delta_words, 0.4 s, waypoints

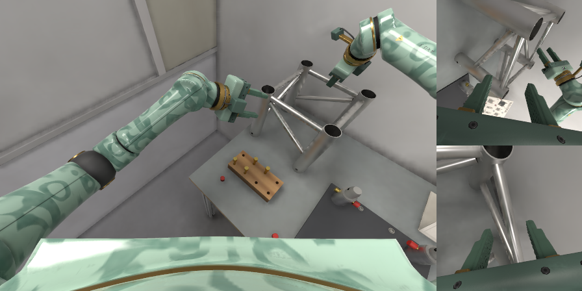R 421 370 530, 23 87 44, 66 -47 58, 52. L 117 352 368, 86 45 25, 34 -86 38, 52. Base. Head 0 57. Camera 635, 0 84 54, 100 0 0

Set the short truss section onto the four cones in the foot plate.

R right 1 L right 77 down 15 away 15 tipaway 4 ccw 8 tipleft 9 open 1 B500500500
